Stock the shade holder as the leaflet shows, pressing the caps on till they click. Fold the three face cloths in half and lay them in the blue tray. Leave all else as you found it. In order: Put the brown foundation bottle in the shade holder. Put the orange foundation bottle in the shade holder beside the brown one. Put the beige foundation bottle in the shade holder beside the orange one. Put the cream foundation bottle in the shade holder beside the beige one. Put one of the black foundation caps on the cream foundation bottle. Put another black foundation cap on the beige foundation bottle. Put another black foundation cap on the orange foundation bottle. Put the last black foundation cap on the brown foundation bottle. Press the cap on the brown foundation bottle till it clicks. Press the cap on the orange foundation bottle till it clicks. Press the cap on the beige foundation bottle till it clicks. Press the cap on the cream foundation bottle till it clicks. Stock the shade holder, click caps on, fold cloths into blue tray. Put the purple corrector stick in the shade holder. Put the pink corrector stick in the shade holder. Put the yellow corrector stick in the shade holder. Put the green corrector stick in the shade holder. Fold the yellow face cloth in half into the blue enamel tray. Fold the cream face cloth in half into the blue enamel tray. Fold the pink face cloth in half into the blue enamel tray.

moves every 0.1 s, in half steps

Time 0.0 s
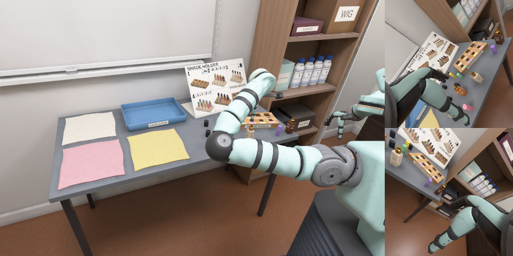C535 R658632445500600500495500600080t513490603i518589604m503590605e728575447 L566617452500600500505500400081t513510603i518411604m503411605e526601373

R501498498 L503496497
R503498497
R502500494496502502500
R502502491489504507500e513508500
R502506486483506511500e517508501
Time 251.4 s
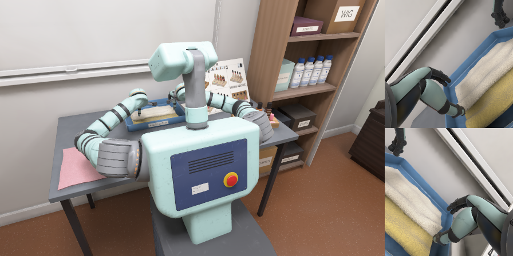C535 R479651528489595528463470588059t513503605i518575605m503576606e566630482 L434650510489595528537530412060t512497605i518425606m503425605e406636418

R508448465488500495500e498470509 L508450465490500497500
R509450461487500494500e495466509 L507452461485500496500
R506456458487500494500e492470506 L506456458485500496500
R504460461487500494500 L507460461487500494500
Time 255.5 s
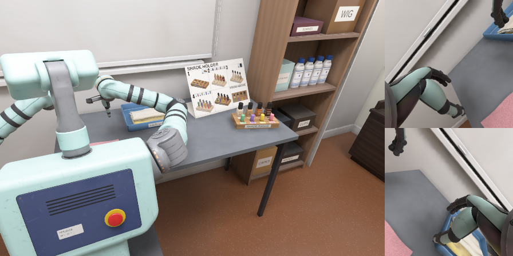C535 R408635476496599509461490591059t513503605i518575605m503576606e490617452 L363635457496599509539510408060t512497605i518425606m503425605e327626384

R515518463497500500500 L513518466497500500500
R518522457496500499500 L514522459496500499500
R519526453 L519526453
R521530444497502497500 L520528449497500497500
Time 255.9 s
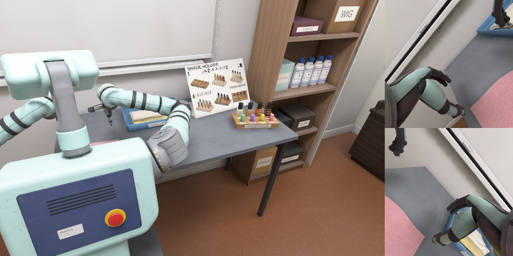C535 R412641466497600508461492592059t513503605i518575605m503576606e494618452 L367641447497600508539508408060t512497605i518425606m503425605e324628380

R523532438494502498500 L522532443494500498500
R523534438494500498500 L523534441494500498500
R525534440494500498500 L523536441494500498500e493520481
R524536437493502496500 L523536441494502498500e494520482
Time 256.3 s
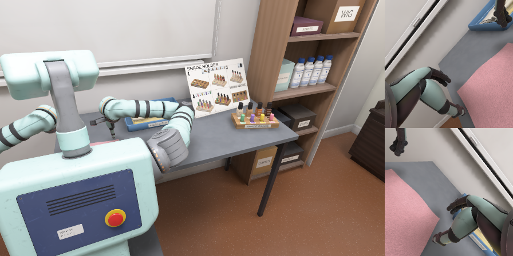C535 R417648454498600504461495592059t513503605i518575605m503576606e498620451 L372649436498600505539505408060t512497605i518425606m503425605e322631376

R523538438 L522538443494502498500e494518482
R519540446494500498500 L520540449494500498500e497522485
R517542455494500498500 L518542457494500498500e501528483
R513544469 L512544471e505536481
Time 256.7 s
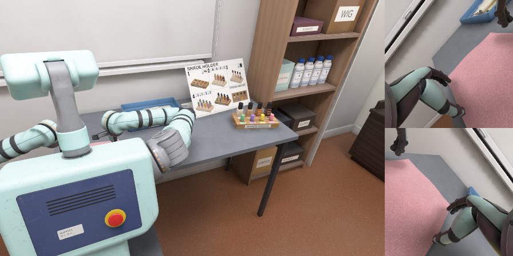C535 R422659442500600501462499592059t513503605i518575605m503576606e499623450 L376659424500600501538501408060t512497605i518425606m503425605e321636371

R507542482 L507542482
R502540491 L504540493
R501532496 L503532497
R501524498 L501522498
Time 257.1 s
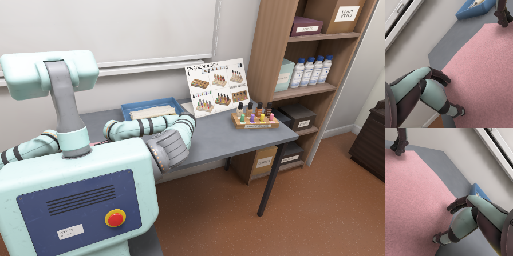C535 R423667440500600500462500592059t513503605i518575605m503576606e500630448 L377668423500600500538500408060t512497605i518425606m503425605e322643367

R500516497 L501516498
R500508497 L501508498
R501504498 L500504497
hold
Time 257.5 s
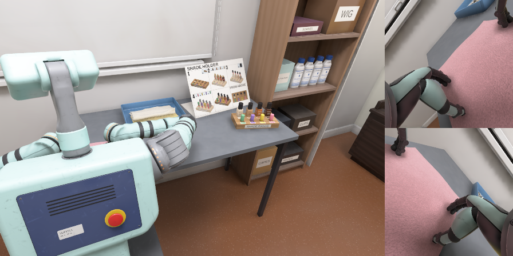C535 R423671440500600500462500592059t513503605i518575605m504576605e500633447 L377671423500600500538500408060t513497605i518425606m504424605e322645366

L501500498
hold
Li500499500
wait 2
R500500497t500505500i500495500m500495500 Lt500496500i500504500m500505500
R500502497 L501500498
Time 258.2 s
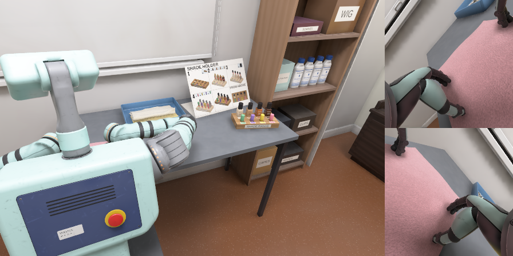C535 R423671440500600500462500592058t513504605i518574605m504575606e500633447 L377671423500600501538500408060t512497605i518425606m503425605e322645366

Ri500495500 Li500504500
R501500498t500505500i500495500m500495500 Lt500496500i500504500m500505500
Ri500495500 Lt500496500i500505500
Rt500505500i500495500m500495500 Lt500496500m500505500
Rt500505500i500495500m500495500 Lt500495500i500505500m500505500
Ri500495500 Li500505500m500505500
Rt500505500i500495500m500495500 Lt500495500m500505500
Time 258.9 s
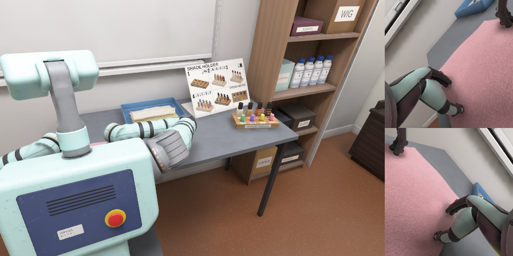C535 R423671440500600501462499592049t513507604i518568605m504572606e501633447 L377671423500600501538501408052t512494605i518430605m503428605e322646366

Rt500505500i500495500m500495500 Li500505500m500505500
Ri500495500m500495500 Lt500495500i500505500m500505500
Rt500505500i500495500m500494500 Li500505500m500505500
Ri500494500 Lt500495500i500505500m500505500
Rt500505500i500494500m500494500 Li500505500m500505500
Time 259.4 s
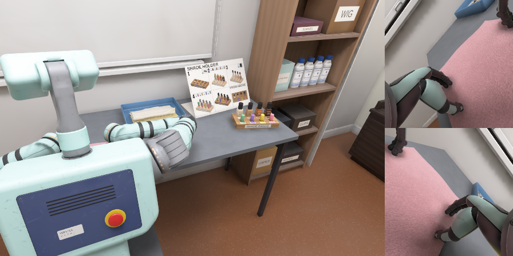C535 R423671440500600501462499592042t513510605i518563606m504568606e501633447 L377671423500600501538501408046t512491605i518434606m503431606e322646366

Ri500493500m500494500 Lt500495500i500506500m500505500
Rt500505500i500492499m500494499 Li500506500m500506500
Rt500505500i500492499m500493499 Lt500495500i500507500
Rt500505500i500492499m500494499 Li500508500m500506500
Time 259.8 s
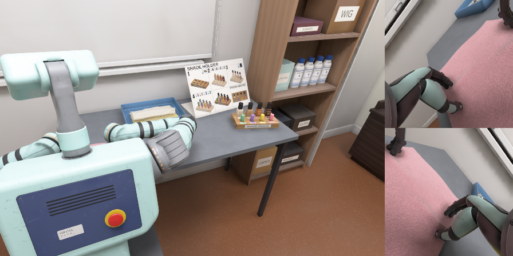C535 R423671440500600501462499592036t513512605i518559606m504564606e501633447 L377671423500600501538501408041t512488605i518437606m504433606e322645366

Rt500506500m500495500 Lt500495499i500509499m500506499
Ri500493500m500495500 Lt500495500i500510499m500506499
Rt500506500m500495500 Lt500495500i500504499m500506500
Rt500507499i500492499m500494499 Lt500495500m500505500
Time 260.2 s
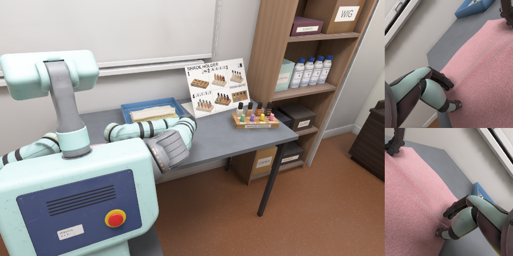C535 R423671440500600501462500592028t513515605i518554607m504558606e501633447 L377671423500600501538501408032t512485605i518442606m504440605e322645366

Rt500508500i500497499m500494500 Lt500494500m500505500
Rm500495500 Lm500506500
Rt500507500m500495500 Lt500493500m500506500
Rt500509499m500494499 Lt500493499m500507499
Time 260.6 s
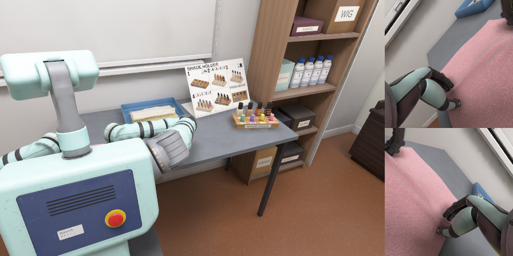C535 R423671440500600500462500592021t513519605i518553606m504554606e501633447 L377671423500600501538501408028t512482605i518442606m504442606e322645366

Rt500505499m500494499 Lt500493500m500502499
Rm500494499 Lt500493500
Rm500494499
Lt500496499m500501500
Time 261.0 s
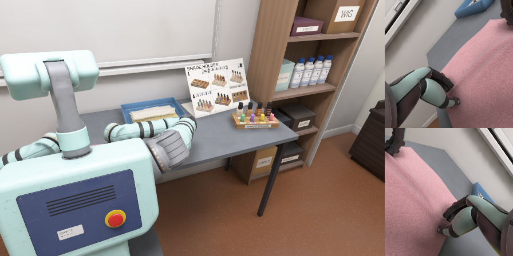C535 R423671440500600500462500592016t513520605i518552606m504548606e501633447 L377671423500600500538500407023t512478606i518443606m504443606e322645366

Rm499494499 Lt501488497i499507499m500505499
Rt500511497i499494498m500497498 Lt502479493i499513496m500508497
Rt502522494i499487496m500494497 Lt503471488i499518493m500511496
Rt503530488i499482492m501491495 Lt503475488i499517493m500509496
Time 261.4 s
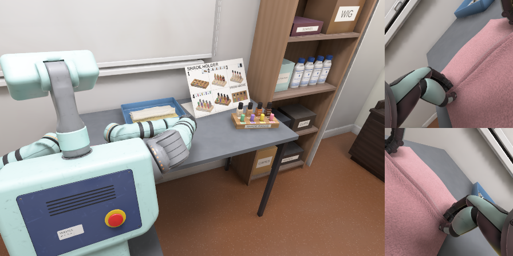C535 R423671440500600500462500592005t513527604i518546604m504546604e501633447 L377671423500600500538500408004t513466602i517449604m503449604e322646366

Rt503528488i499484493
R501498496m500491496 Lt503480490
Lt503480490
R500498497t502527488i496485493m500490496 L500498497t503479490i501516494m501508498
hold
Rt502528487i496484492m501489495 Li500517493m500509497
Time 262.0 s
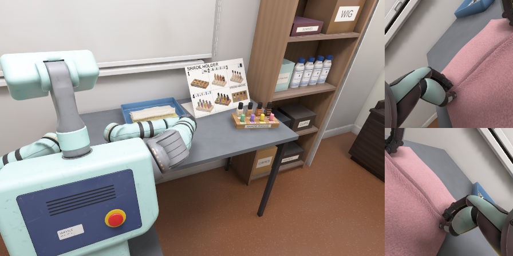C535 R423671440500600500462500592004t514528604i520545604m503545605e501633447 L377671423500600501538500408004t513466602i517449604m504449604e322646366

Lt503478489
Ri497483492 Lm500509496
hold
L500498497
Rt503529487
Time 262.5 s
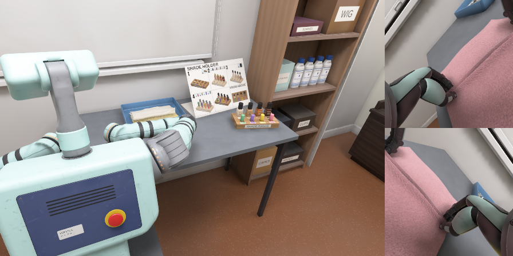C535 R423671440500600500462500592004t513528604i517545605m505544605e500633447 L377671423500600501538500407004t513466602i517449604m503450604e322645366

hold
Rm500489495
Ri500482491
R501496498 L500496497
R500488497 L500488497
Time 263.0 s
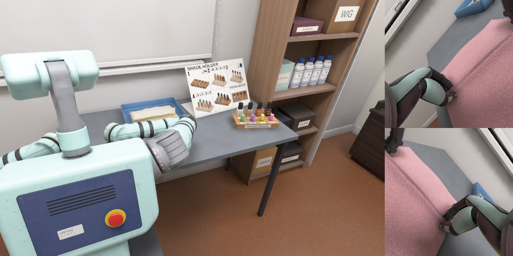C535 R423670440500600500462500592004t513528604i517545605m507544605e500633447 L377671423500600500538500407004t513466602i517449604m503450604e322645366

R498480496t503530486 L500480497
R500472497 L500472497
R501466498 L501466498
R501458498e495478506 L501458498
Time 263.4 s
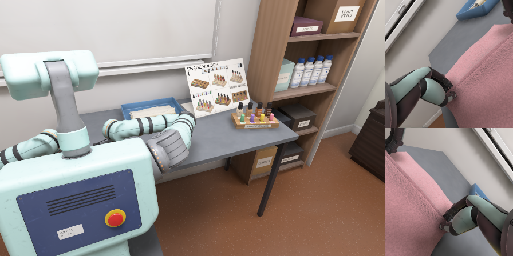C535 R422665440500600500462500592004t513528604i517545605m507544605e499629449 L377665423500600500538500407004t513466602i517449604m503450604e321641368

R500452500 L501450498i500517493
R500444500 L501444498
R500438500 L501440498
R500434500 L500434500e495446522
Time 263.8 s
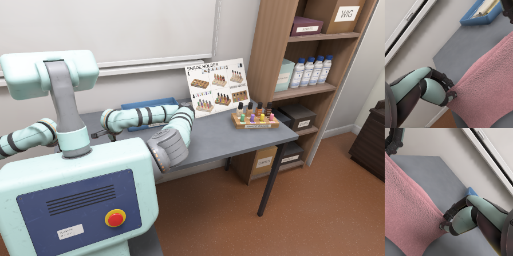C535 R422654441500600500462500592004t513528604i517545605m507544605e498619451 L377654423500600501538500408003t514466603i520450604m503450604e319630373

R498434506 L499432504e497450519
R493438518502500501500 L494438516502500501500
R487446528504500501500 L488446529503500503500
R484458541507500504500 L484458541507500504500
